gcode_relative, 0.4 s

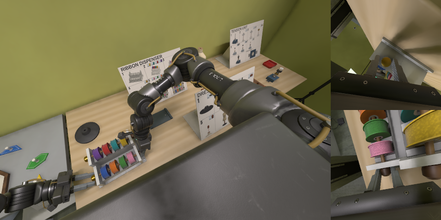R 312 9 57, -26 27 -93, 97 6 -25, 26. L 295 251 53, -12 -88 -46, 93 7 -37, 34. Base. Camera 114 -31 667, 51 -25 -83, -44 -90 0

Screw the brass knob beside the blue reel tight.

T1 G91 G1 X0.0 Y0.0 Z0.0 A0.0 B0.0 C0.0 S12.5
T2 G91 G1 X1.2 Y0.3 Z0.6 A-2.1 B31.8 C-0.7 S12.0
